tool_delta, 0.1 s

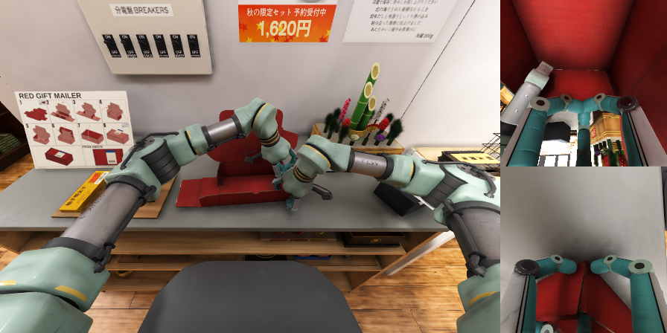R 127 485 379, -13 97 23, -86 0 -50, 24, tips 0 -20 133, 17 10 132, -17 11 133. L 123 426 453, 41 91 10, -59 18 79, 0, tips 0 6 132, 4 -6 131, -7 -3 132. Base. Head 0 42. Camera 498, 0 67 74, 100 0 0

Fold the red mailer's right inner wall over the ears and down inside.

R492497500500500500501i500500500m499499500 L502502506500500500500t500496498i496506497m509504495 B500500500
